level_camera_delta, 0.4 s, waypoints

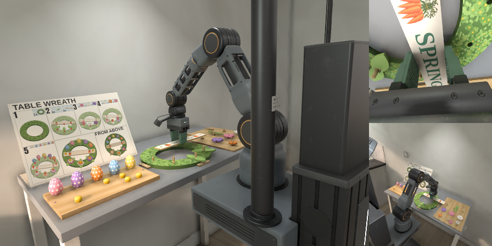R -42 302 1078, 0 100 0, -69 0 73, 43. Base. Camera 347, -1 21 98, 100 6 0

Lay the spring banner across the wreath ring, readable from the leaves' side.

R473505426499500499489 B500500500
